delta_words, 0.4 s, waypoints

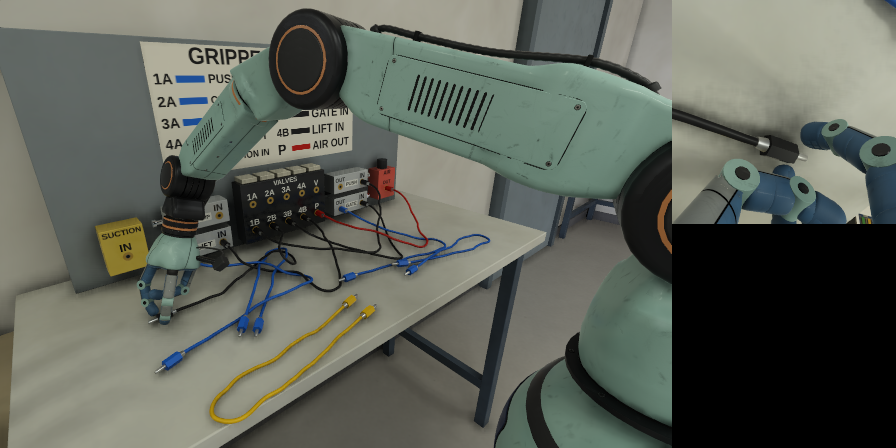R -321 394 547, -22 94 -27, -60 -34 -72, 33, tips 0 28 103, 20 11 147, -20 11 146. Base. Camera 413, 0 37 93, 100 1 0

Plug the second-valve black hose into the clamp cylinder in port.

R right 5 down 8 away 14 tipnear 2 cw 4 tipleft 1 open 1t500500499i500500500m500500500 B500500500
